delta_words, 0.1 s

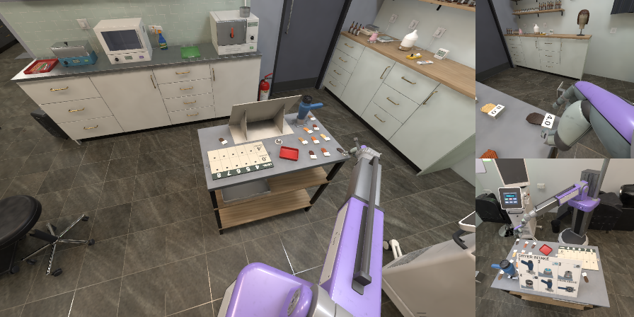R 657 767 698, -23 79 57, 93 0 38, 24, tips 15 18 122, 16 77 123, 7 36 87, -9 31 78, -18 32 70. Base. Head 20 50. Camera 818, 0 77 64, 100 0 0

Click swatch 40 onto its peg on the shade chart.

R right 3 down 15 away 14 ccw 1 close 1t500501500i500500500m500500500r500500499l501501500 B500500500
